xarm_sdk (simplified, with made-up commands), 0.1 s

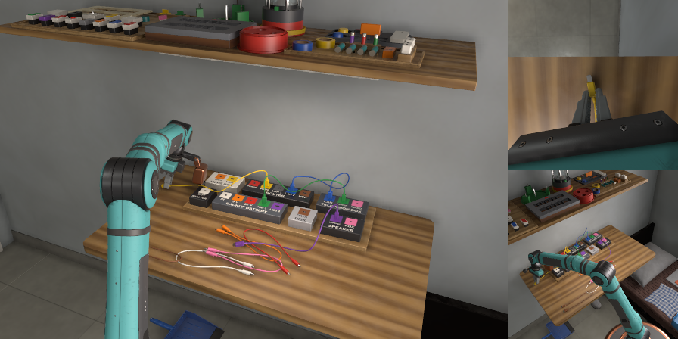R 707 507 25, -11 25 -96, 90 43 0, 11. Base. Camera -248 -594 864, 71 52 -48, 59 -81 1
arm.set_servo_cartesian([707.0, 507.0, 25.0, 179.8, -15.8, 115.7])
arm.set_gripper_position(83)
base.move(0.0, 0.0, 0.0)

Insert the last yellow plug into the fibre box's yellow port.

arm.set_servo_cartesian([706.1, 506.7, 48.4, 179.7, -15.8, 115.8])
arm.set_gripper_position(0)
base.move(0.0, 0.1, 0.0)
